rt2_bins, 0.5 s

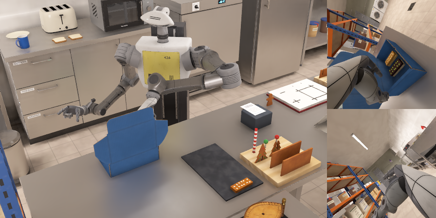R 259 -575 763, 99 14 3, 12 -93 34, 74, tips 9 -10 133, 17 112 134, 7 48 80, -11 44 71. L 626 49 965, 37 35 -86, -73 69 -4, 29, tips 13 -19 134, 16 -83 135, 7 -47 80, -11 -44 71. Base. Camera 1983 459 1897, -84 -21 -50, -22 98 -4

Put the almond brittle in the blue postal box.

0 128 128 128 128 128 128 73 128 128 128 128 128 128 128 128 128 128 128 128 83 200 130 111 148 166 184 128 128 128 128 128 128 128 128 128 128 128 128 128 128 128
